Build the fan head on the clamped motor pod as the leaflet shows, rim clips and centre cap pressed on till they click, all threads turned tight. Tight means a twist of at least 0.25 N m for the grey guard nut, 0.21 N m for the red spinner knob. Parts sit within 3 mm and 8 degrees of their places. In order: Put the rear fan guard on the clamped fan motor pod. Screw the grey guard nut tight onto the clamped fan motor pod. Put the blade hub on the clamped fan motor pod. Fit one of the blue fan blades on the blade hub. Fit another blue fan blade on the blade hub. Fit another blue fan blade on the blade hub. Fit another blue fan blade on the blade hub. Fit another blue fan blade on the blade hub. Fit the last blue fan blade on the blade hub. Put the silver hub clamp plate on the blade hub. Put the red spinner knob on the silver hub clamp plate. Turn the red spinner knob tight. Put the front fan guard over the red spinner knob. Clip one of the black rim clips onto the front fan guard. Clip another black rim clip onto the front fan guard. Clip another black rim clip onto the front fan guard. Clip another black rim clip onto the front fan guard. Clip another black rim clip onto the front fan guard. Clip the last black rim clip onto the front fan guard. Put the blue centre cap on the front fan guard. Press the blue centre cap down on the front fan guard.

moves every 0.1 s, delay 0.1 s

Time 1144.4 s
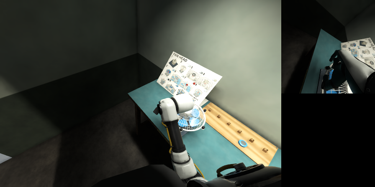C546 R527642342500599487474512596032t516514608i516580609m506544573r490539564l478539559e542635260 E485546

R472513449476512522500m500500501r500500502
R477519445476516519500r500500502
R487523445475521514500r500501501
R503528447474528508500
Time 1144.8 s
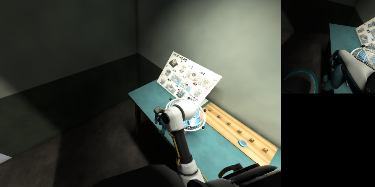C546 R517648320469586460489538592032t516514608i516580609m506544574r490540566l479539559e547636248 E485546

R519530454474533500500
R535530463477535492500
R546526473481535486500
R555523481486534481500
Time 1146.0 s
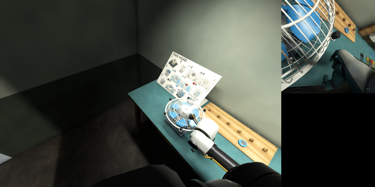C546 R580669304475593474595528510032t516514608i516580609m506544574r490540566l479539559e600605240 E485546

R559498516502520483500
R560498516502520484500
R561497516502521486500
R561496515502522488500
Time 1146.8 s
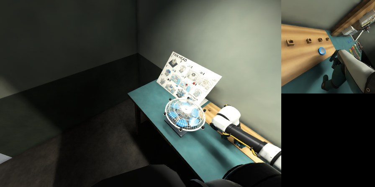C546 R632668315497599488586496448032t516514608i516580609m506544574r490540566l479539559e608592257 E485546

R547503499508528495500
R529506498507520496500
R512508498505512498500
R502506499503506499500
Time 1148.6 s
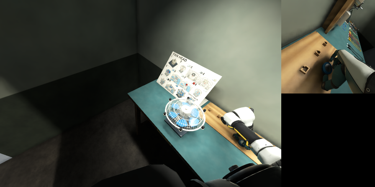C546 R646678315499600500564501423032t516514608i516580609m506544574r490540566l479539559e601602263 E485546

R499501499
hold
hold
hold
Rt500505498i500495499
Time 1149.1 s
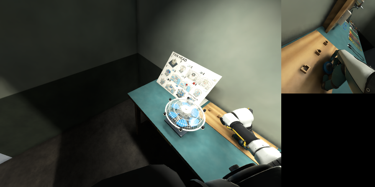C546 R646678315499600500564500423032t516514608i516580609m506544574r490540566l479539559e601603263 E485546

hold
hold
Rt501505499i501495499
Ri501495500
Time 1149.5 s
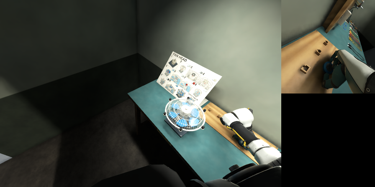C546 R646678315500600500564500423024t516519606i516574608m506544574r490540566l479539559e601603263 E485546

Rt500502500i500498500
Ri500498499m500500499
Rt500504499i501495498m500500497r500500497l500500498
Rt500507498i501492497l501500497
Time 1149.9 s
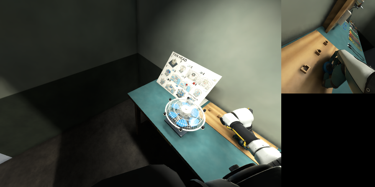C546 R646678315500600500564500423023t516520607i517573608m506544573r490540565l479539559e601603263 E485546

Rm500500497r500500497
Rt501508498i501491497m500500497r500500497l501501497
Rm500500497
Rm500500497r500500497l500500498
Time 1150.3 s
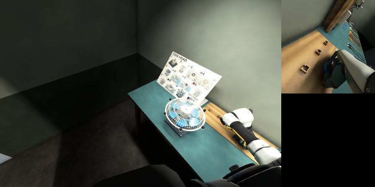C546 R646678315500600500564500423022t517521606i517572607m506544569r491540561l479540555e601603263 E485546

Rm500500497r500500497l500500498
hold
R499497500500499500500m500500497r499501498l500501498
R498488501499498499500
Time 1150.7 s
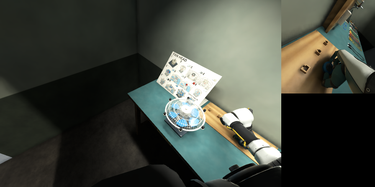C546 R646678315499600500564500423022t517521606i517572607m506544566r490540558l479540553e601603263 E485546

R498478503497495499500
R500474510493484501500i501492498m500501498r500501499l500501498
R501476517490473505500
R500479523492465511500
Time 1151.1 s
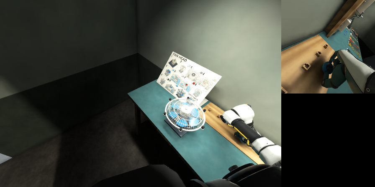C546 R646670319498600491579496439022t517521606i517572608m506545563r490542557l478542551e603599264 E485546

R498481526496462516500t500508498r500501499
R492484531500461518500
R484486536503461517500
R476488543505460512500
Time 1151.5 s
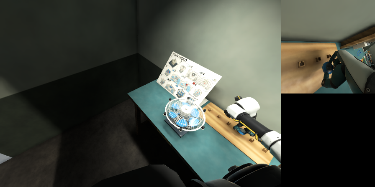C546 R643664331482597484598516488022t517521607i517572608m506545563r490542556l478542551e608590265 E485546

R469488549506460507500
R462485549504465500500
R455481545502470495500
R450474536499475494500
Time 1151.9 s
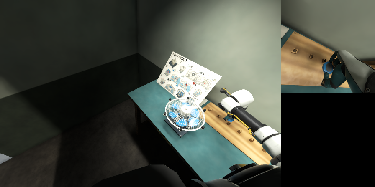C546 R629658351488597480591519538022t517521607i517572608m506545563r490542556l478542551e603597269 E485546

R448468526497479494500
R447462515496482497500
R447461505496483500500
R448462495495481502500
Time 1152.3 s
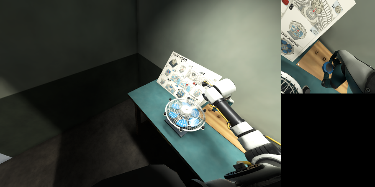C546 R609644358499597474578517561022t517521607i517572608m506545563r490542556l478542551e596604274 E485546

R446465488494480504500
R444471483495479507500
R441478482497479509500
R439487486502481510500
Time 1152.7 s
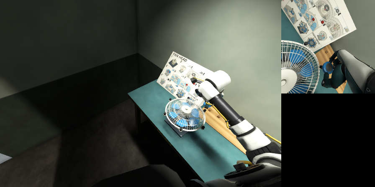C546 R587633352501595469555525579022t517521607i517572608m506545563r490542556l478542551e598602273 E485546

R438494493509485510500
R447502499515491506500
R459507501519497502500
R474509500516500499500
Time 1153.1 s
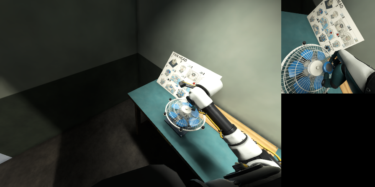C546 R566632352497599488541512590022t517521607i517572608m506545563r490542556l478542551e588615268 E485546

R486508497510501498500
R495506497505501498500
R498503498
hold
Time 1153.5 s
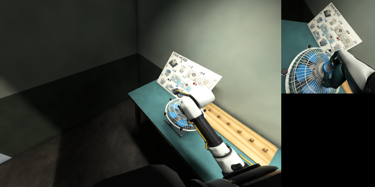C546 R563635352500600497542502591022t517521607i517572608m506545563r490542556l478542551e581622263 E485546

R498499500
hold
hold
hold
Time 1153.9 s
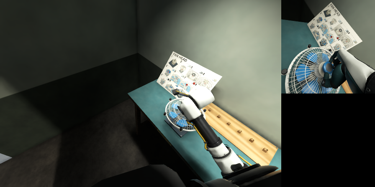C546 R563635351499600497542503591022t517521607i517572608m506545563r490542556l478542551e580622263 E485546

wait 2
R499500500
R499501499500500499500
R499503499
R498503499500500499500
R499502500
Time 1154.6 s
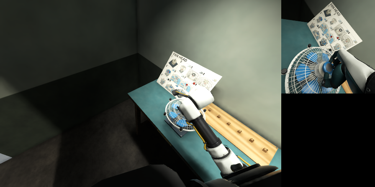C546 R563637351500600497542502591022t517521607i517572608m506545563r490542556l478542551e579623262 E485546

R499502500
R499503500t499508497i502491497r500501500
R498503500
R498503500
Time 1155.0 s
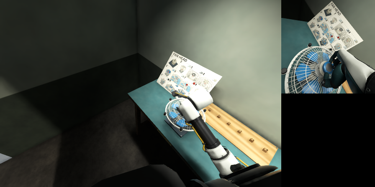C546 R563638351501600497542502591022t516521606i517572608m506545563r490543556l478542551e578624262 E485546

R499503500
R499502500
R499499500
hold
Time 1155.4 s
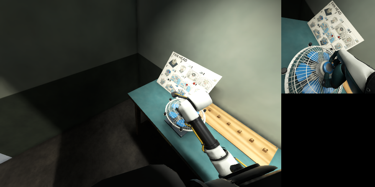C546 R563639351501600498542502591022t516521606i517572608m506545563r490543556l478542551e578624262 E485546

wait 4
Rt500508498
R498500500t501514496i502485494m500500501l500500501
R498502500t502520493i503480491
R498504500
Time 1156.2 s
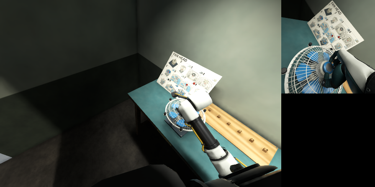C546 R563639351501600498542502591022t516521606i517572608m506545563r490543556l478542551e577624261 E485546

R499507500t502521493i504479491m500500499
R499509500
R499511500
R498512500
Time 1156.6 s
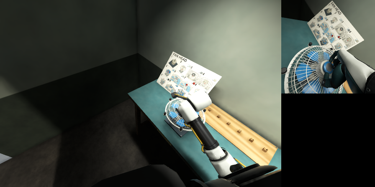C546 R563640352501600499542501591022t517521606i519572608m506545563r490543556l478542551e577624262 E485546

R498500502499500500500
R498499501
hold
hold
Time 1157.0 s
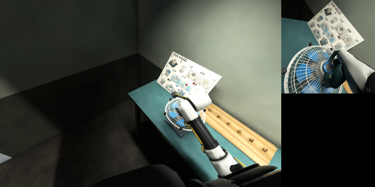C546 R563640352501600498542501591022t516521606i519572608m506545563r490543556l478542551e577624261 E485546

R498500500
hold
R498499500500500500500
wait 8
Rt501511497i500489496
R498499499499500500500t500500499i500499500
Rt500498500i500502500
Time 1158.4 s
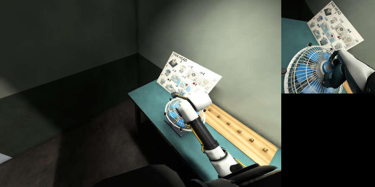C546 R563639351501600498543502590022t516521607i519572608m506545563r490543556l478542551e577624261 E485546

Rt498496500i500504500
Rt498491506i499511506m500499503r500499502l500499501
Rt499486514i498521517m500499507r500500504l501498505
Rt498485516i497521517m500498507r500499504l500499504
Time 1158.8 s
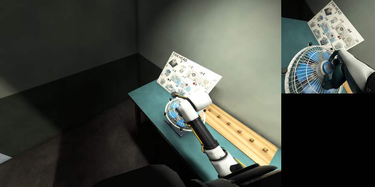C546 R563638352501600499542501591034t515512613i518579615m506544566r490543558l478541553e578624262 E485546

R500505500498500500500t503490511i498514512m500500506l501498504
R501512500t501496504i498504503m500500505r500497504l501498503
Rt502501501i499496501l501499503
Rt501504501i499499500r500499505l500500503
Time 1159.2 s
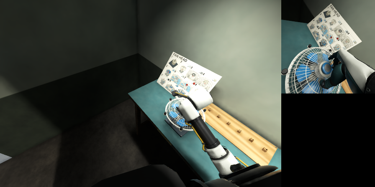C546 R563636353501600500542499591052t514501624i515594627m506543573r490540563l479538558e579624263 E485546

Rt502519501i501486502m500500499r500500501l500501500
R500511499t502533498i501472500m500500497r500501498l501501498
Rt503540495i502463498r500500497
R501506499t503538494i502464498m500500497r500500497l501500497
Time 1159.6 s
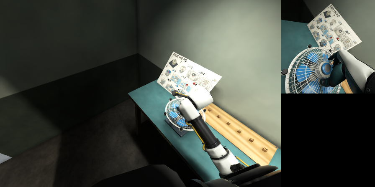C546 R563636353501600500542500591030t515519624i514585628m506543571r490540563l479540557e579623264 E485546

R500498498t503524495i503472497m500500497r500500497
R500485500t503520493i503477497m500500497l500500498
R499468502t502514494i502488498m500500497r500500497l500500498
R498459502t501508496i500492499m500500497l500500498
